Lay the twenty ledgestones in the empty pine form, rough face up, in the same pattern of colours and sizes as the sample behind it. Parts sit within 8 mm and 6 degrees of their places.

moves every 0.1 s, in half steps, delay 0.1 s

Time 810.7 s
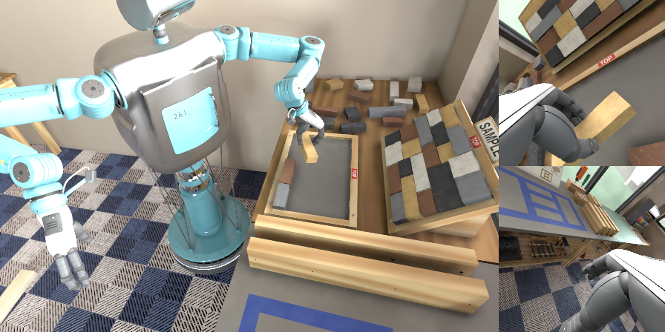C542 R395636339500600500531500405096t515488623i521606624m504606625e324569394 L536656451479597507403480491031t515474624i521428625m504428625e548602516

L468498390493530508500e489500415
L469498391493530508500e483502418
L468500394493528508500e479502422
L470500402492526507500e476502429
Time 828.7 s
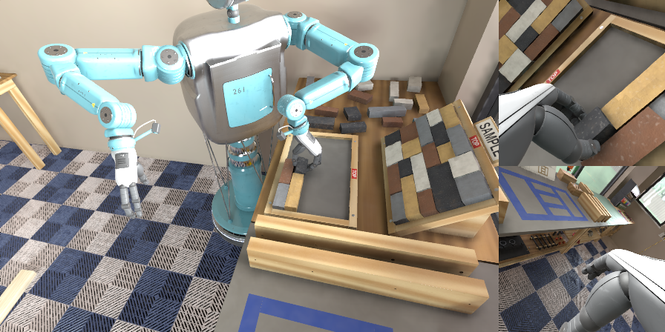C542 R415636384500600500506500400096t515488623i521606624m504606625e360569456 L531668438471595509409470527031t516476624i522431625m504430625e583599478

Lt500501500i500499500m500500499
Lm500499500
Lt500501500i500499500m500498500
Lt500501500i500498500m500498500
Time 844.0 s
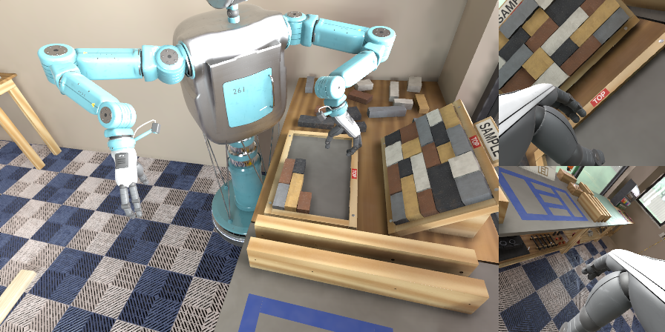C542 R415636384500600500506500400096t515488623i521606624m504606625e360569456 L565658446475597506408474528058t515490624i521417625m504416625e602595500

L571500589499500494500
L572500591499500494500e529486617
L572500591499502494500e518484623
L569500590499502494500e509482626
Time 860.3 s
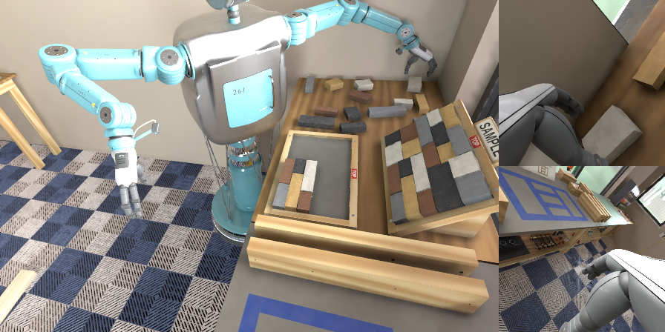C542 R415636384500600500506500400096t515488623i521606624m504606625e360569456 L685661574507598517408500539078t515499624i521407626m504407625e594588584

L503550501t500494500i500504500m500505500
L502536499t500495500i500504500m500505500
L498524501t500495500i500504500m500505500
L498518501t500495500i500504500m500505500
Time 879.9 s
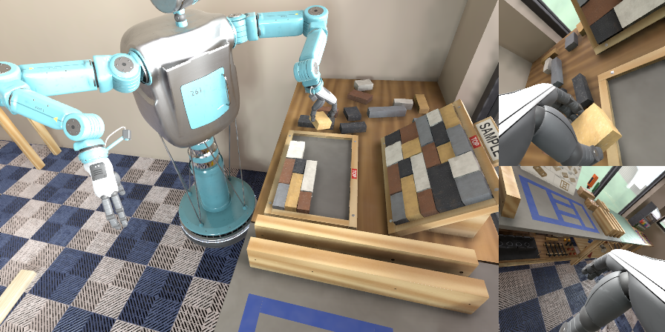C542 R404636376500600500531500405096t515488623i521606624m504606625e332569431 L556656488482598506404483476050t516485624i521421625m504420625e557586548

L471498420492538507500
L471498420492538507500
L471498420491536505500
L472498422491534505500
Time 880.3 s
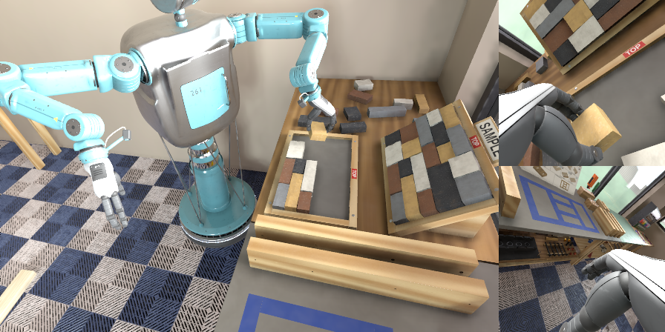C542 R404636376500600500531500405096t515488623i521606624m504606625e332569431 L551656473479598506402479500050t515485624i521421625m504420625e556586537

L476498433494530506500
L482496448494522506500
L490498469495514503500e494496481
L495498487
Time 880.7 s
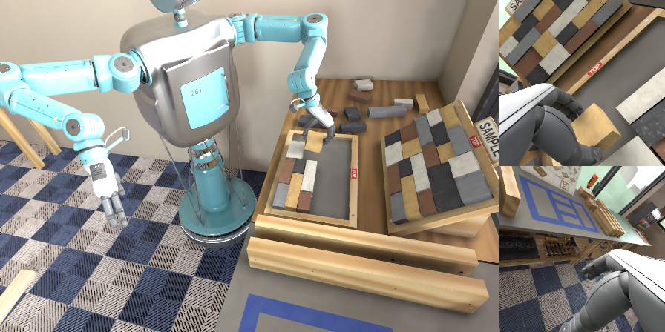C542 R403636376500600500531500405096t515488623i521606624m504606625e332569431 L545656458477597507406475524050t515485624i521421625m504420625e553587529

hold
hold
hold
hold
L502512499
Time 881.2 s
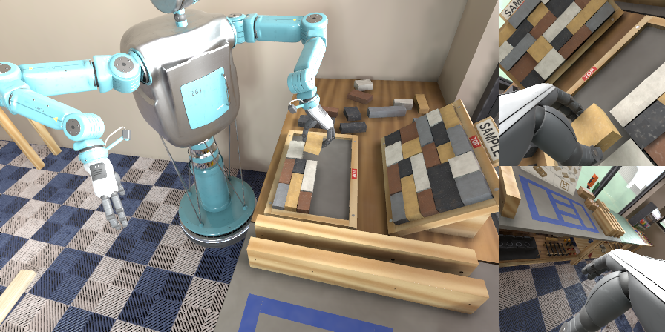C542 R404636376500600500531500405096t515488623i521606624m504606625e332569431 L544656455476597506407475528050t515485624i521421625m504420625e553587528

L502526499503498501500
L500536500
L497536499
L496532497
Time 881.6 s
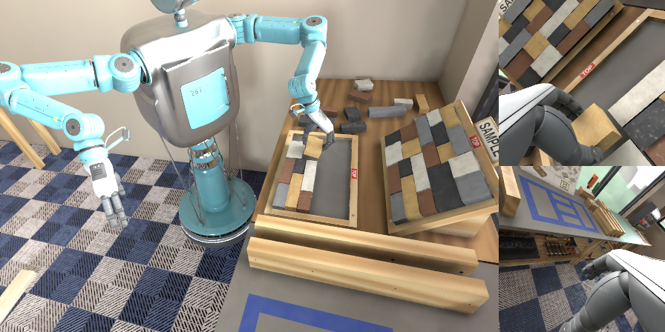C542 R403636376500600500531500405096t515488623i521606624m504606625e332569431 L544660455476597507407475527050t515485624i521421625m504420625e552589527

L495528498
L494520497
L495512496
L498506497
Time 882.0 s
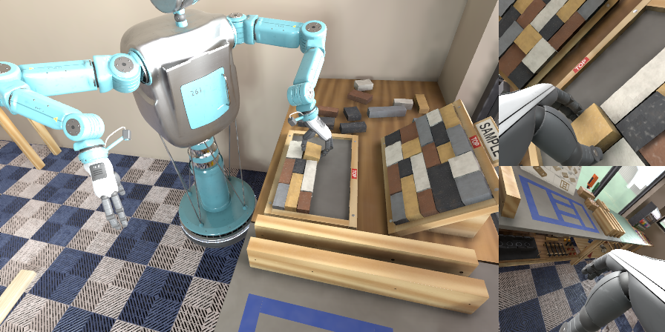C542 R404636376500600500531500405096t515488623i521606624m504606625e332569431 L543667454476597508407475527050t515485624i521421625m504420625e552593525

L500504500
hold
hold
L500498500
hold
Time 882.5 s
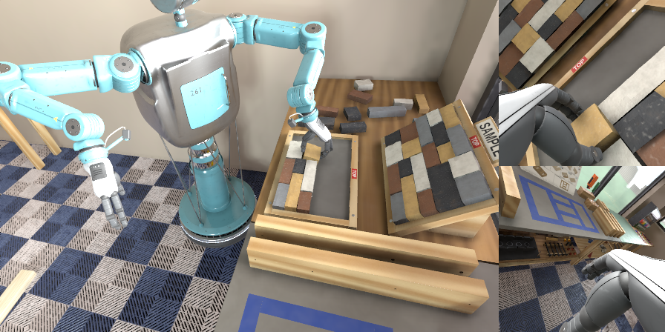C542 R403636376500600500531500405096t515488623i521606624m504606625e332569431 L543668454475597507407474527050t514485624i521421625m504420625e551593525

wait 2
L500500500t501482497i500512499m500507499
Lt500497500i500502500m500501500
Lt500501500i500499500m500499500
Lt500501500i500499500m500499500
Lt500502500i500498500m500498500
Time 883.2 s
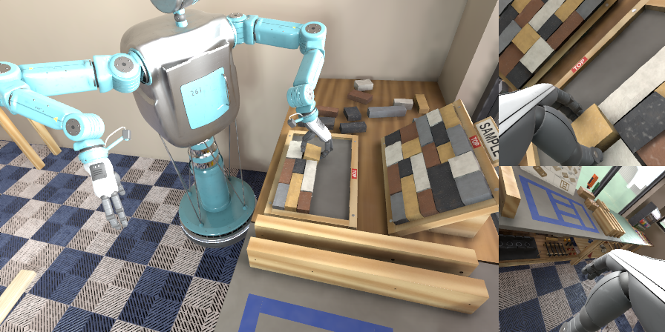C542 R403636376500600500531500405096t515488623i521606624m504606625e332569431 L543668454476597507407474527052t514486624i521420626m504419626e551593525

Lt500504500i500497500m500497500
Lt500507500i500494500m500494500
Lt501505500i500496500m500496500
hold
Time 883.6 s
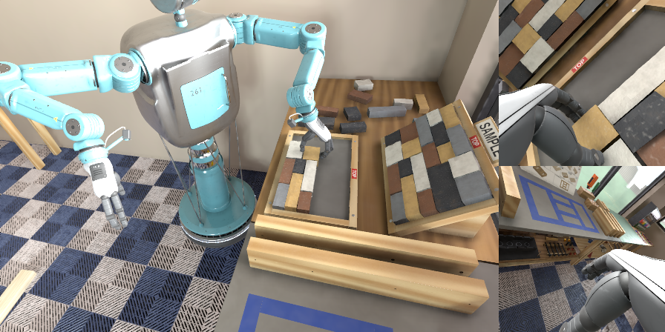C542 R403636376500600500531500405096t515488623i521606624m504606625e332569431 L543668454476597507407475527060t514491624i521416626m504416626e551593525

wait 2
L498502501
L495502503
L490500503
L489500504
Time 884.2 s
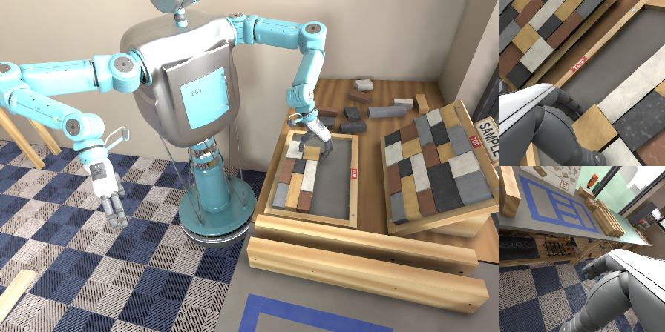C542 R403636376500600500531500405096t515488623i521606624m504606625e332569431 L543668454476597507407475527065t515493624i521414626m504414626e551593525

L490500503
L494500501
Lm501501499
hold
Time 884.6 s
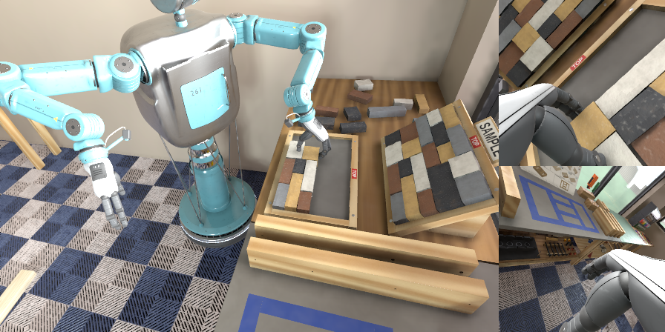C542 R403636376500600500531500405096t515488623i521606624m504606625e332569431 L541668455476597507407475527065t515493624i521413625m504413626e551594525

hold
L502478499i500499500m500499500
L508456502
L527450528500496496500
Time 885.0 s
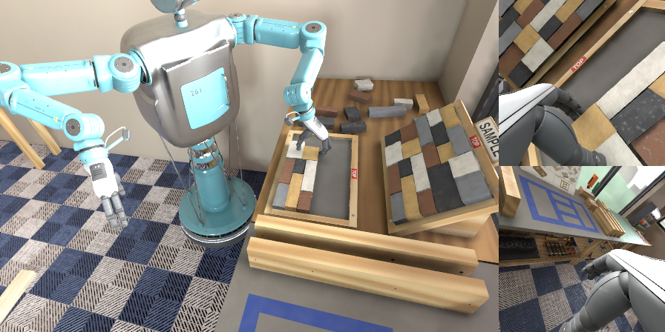C542 R404636376500600500531500405096t515488623i521606624m504606625e332569431 L541665454476597507407475527066t515494624i521413625m504413625e552593525

L547460556499492494500
L559476572501490493500e522478572
L563492579501490493500e518484577
L564498581500490491500e514490582
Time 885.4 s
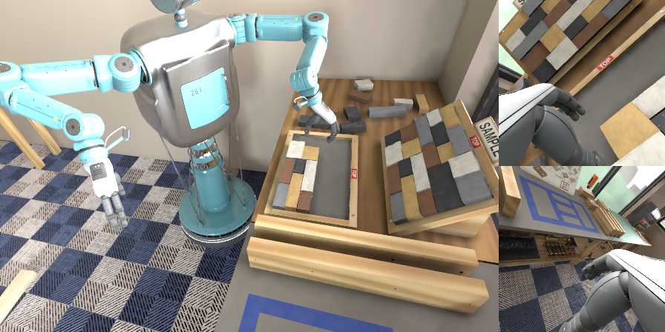C542 R404636377500600500531500405096t515488623i521606624m504606625e332569431 L551658466480598506405479522066t515494624i521412625m504413625e555588536

L564500581500490491500e509496582
L566500580500490491500e505498578
L566502580500488491500e500498578
L564500581500488491500
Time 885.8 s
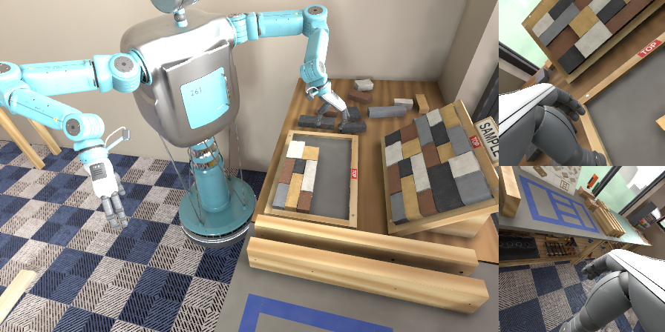C542 R403637376500600500531500405096t515488623i521606624m504606625e332569431 L565658483486599504402485515066t515494624i521412625m504413625e558587553

L565500583501490493500
L564500581501490493500
L564502581500488491500
L564504581500488491500
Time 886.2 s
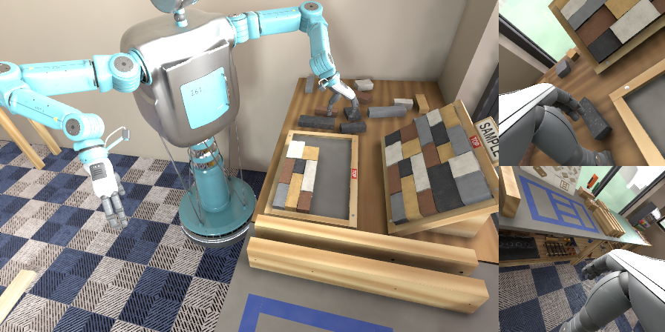C542 R403636376500600500531500405096t515488623i521606624m504606625e332569431 L577658498490599503401490508066t515494624i521412625m504413625e556587570

L564508581500490491500
L561512576498490492500
L558514571498490492500
L546508557499492494500
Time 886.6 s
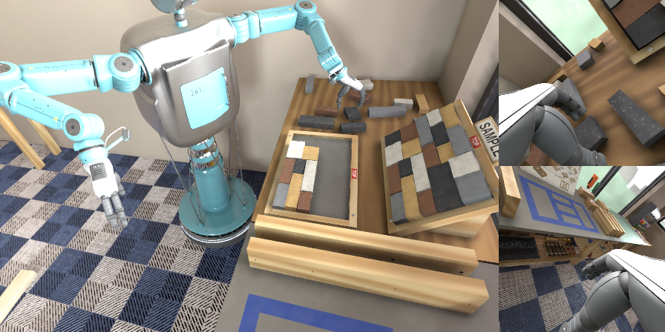C542 R403636376500600500531500405096t515488623i521606624m504606625e332569431 L592660516497600501400497499066t515494624i521412625m504413625e552588583

L532504541499494494500
L517502522
hold
hold
